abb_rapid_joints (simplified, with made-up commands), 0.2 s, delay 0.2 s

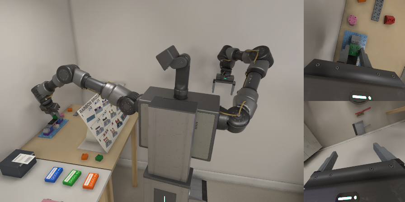R joints 130 18 -122 87 -75 38 153, 563 -205 248, 0 0 -100, 0 100 0, 110. L joints -5 112 -96 65 45 35 -53, 173 871 75, 40 7 -91, 15 -99 0, 31. Torso joints 640. Base. Camera -839 -133 833, 85 26 -45, 30 -95 1
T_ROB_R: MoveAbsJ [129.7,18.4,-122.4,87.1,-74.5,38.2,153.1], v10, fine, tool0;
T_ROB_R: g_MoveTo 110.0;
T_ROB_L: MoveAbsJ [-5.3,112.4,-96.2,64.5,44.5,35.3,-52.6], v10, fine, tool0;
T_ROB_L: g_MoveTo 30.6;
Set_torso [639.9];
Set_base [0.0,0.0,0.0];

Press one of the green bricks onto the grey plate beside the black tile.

T_ROB_R: MoveAbsJ [129.7,18.3,-122.4,87.0,-74.5,38.3,153.1], v10, fine, tool0;
T_ROB_L: MoveAbsJ [-5.7,112.5,-95.9,65.1,44.4,34.9,-52.8], v20, fine, tool0;
T_ROB_L: g_MoveTo 0.2;
